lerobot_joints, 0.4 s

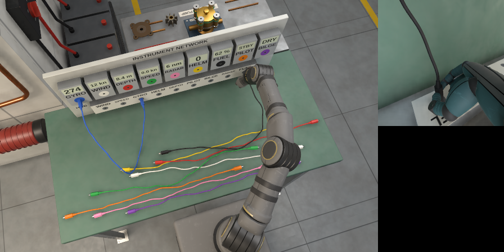R joints 48 59 40 61 -20 44 -137, 633 -253 71, 64 -47 -61, -4 77 -64, 4, tips 16 26 91, 16 47 92, 6 38 53. Torso joints 579. Base. Camera 71 149 1181, 35 -10 -93, -29 -96 -1
{"j1.pos": 47.7, "j2.pos": 59.0, "j3.pos": 39.7, "j4.pos": 61.1, "j5.pos": -20.5, "j6.pos": 44.0, "j7.pos": -136.9, "grip.pos": 5, "thumb_x.pos": 16.0, "thumb_y.pos": 26.4, "thumb_z.pos": 90.9, "index_x.pos": 15.6, "index_y.pos": 47.4, "index_z.pos": 91.9, "middle_x.pos": 5.7, "middle_y.pos": 38.0, "middle_z.pos": 52.6, "t1.pos": 579.4, "forward.pos": 0.0, "left.pos": 0.0, "turn_left.pos": 0.0}

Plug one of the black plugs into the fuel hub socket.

{"j1.pos": 45.3, "j2.pos": 61.7, "j3.pos": 39.3, "j4.pos": 55.2, "j5.pos": -20.8, "j6.pos": 46.4, "j7.pos": -137.3, "grip.pos": 0, "thumb_x.pos": 18.9, "thumb_y.pos": 53.0, "thumb_z.pos": 72.4, "index_x.pos": 21.5, "index_y.pos": 24.0, "index_z.pos": 72.4, "middle_x.pos": 5.7, "middle_y.pos": 38.0, "middle_z.pos": 52.7, "t1.pos": 579.5, "forward.pos": 0.2, "left.pos": 0.0, "turn_left.pos": 0.0}
